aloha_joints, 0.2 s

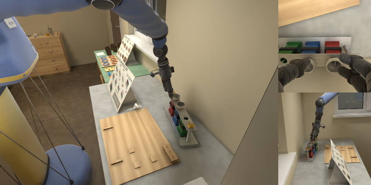R joints 99 38 -123 90 -59 -7 70, 887 -328 961, 22 -10 -97, 31 95 -2, 58, tips 0 -41 176, 15 39 178, -15 40 178. Torso joints 847. Base. Camera 462 -1011 1471, 27 79 -54, 94 -34 -4
[1.728, 0.664, -2.143, 1.577, -1.034, -0.122, 1.222, 0.38, 0.000, -0.041, 0.176, 0.015, 0.039, 0.178, -0.015, 0.040, 0.178, 0.847, 0.000, 0.000, 0.000]

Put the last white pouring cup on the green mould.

[1.724, 0.708, -2.140, 1.632, -0.949, -0.131, 0.886, 0.38, 0.000, -0.041, 0.176, 0.015, 0.039, 0.178, -0.015, 0.040, 0.178, 0.846, 0.000, 0.000, 0.000]
